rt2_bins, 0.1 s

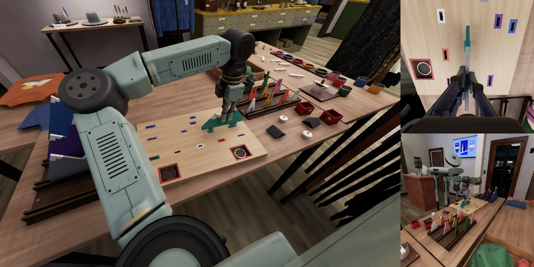R 592 -292 942, 0 0 -100, 100 -8 0, 5. Base. Camera 229 -31 1309, 63 -27 -73, -39 -92 0

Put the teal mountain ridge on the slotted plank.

0 128 128 127 128 128 128 255 128 128 128
